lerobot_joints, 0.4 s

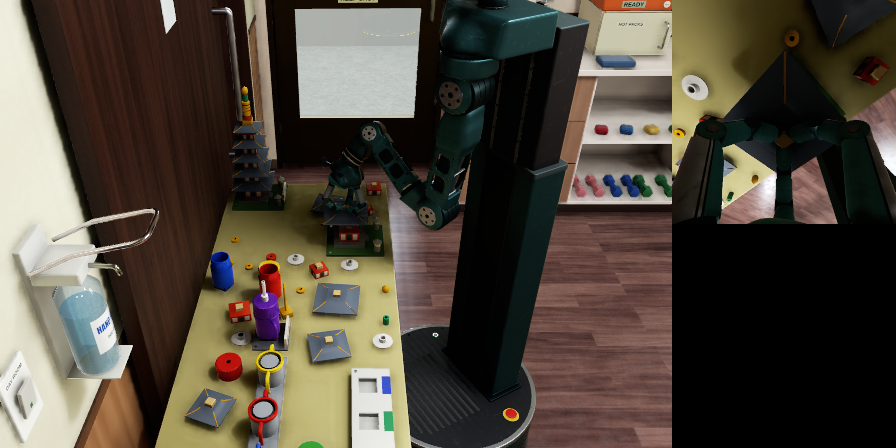R joints 72 1 129 34 -103 139, 233 -267 830, 1 0 -100, -97 25 -1, 17, tips 0 -16 136, 14 8 136, -16 9 136. Torso joints 625. Base. Camera 951 1019 1808, -39 -72 -57, -88 48 -1
{"j1.pos": 71.6, "j2.pos": 0.7, "j3.pos": 129.2, "j4.pos": 33.9, "j5.pos": -102.6, "j6.pos": 138.9, "grip.pos": 12, "thumb_x.pos": 0.0, "thumb_y.pos": -16.1, "thumb_z.pos": 135.9, "index_x.pos": 14.1, "index_y.pos": 8.2, "index_z.pos": 136.0, "middle_x.pos": -15.8, "middle_y.pos": 9.1, "middle_z.pos": 135.8, "t1.pos": 625.5, "forward.pos": 0.0, "left.pos": 0.0, "turn_left.pos": 0.0}

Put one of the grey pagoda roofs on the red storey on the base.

{"j1.pos": 72.7, "j2.pos": -1.3, "j3.pos": 129.1, "j4.pos": 34.1, "j5.pos": -101.5, "j6.pos": 137.0, "grip.pos": 2, "thumb_x.pos": 0.0, "thumb_y.pos": -1.2, "thumb_z.pos": 123.9, "index_x.pos": -7.4, "index_y.pos": -3.8, "index_z.pos": 116.5, "middle_x.pos": 6.7, "middle_y.pos": -3.9, "middle_z.pos": 116.3, "t1.pos": 625.5, "forward.pos": 0.0, "left.pos": 0.0, "turn_left.pos": 0.0}
